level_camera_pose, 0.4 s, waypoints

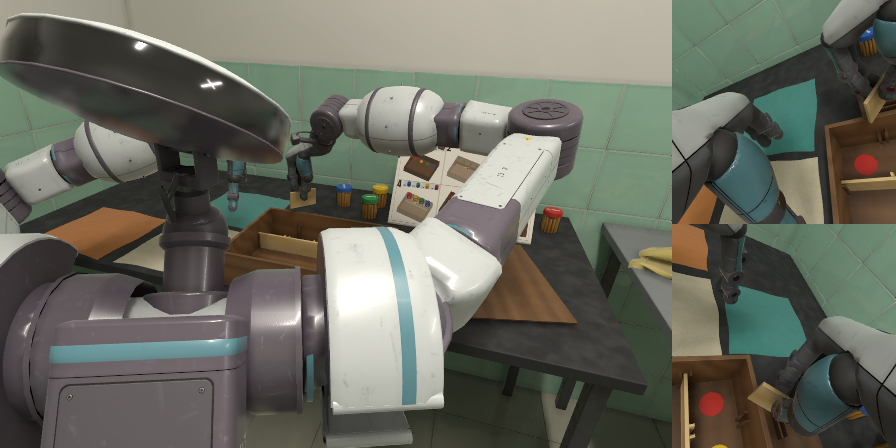R -83 407 1047, 1 100 2, -55 -1 84, 0, tips 22 48 152, 31 66 154, 7 67 154. L -244 387 977, 0 100 0, 9 0 -100, 119, tips 22 14 152, 30 -130 154, 6 -130 154. Base. Camera 1334, 1 43 90, 100 -3 0
R479602512501600502445499584000t500500500i500500500m500500500 L439597494500600500509500400119t500500500i500500500m500500500 B500500500

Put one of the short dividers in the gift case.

R477601507500600501423500564000t504532485i498477489m501486493
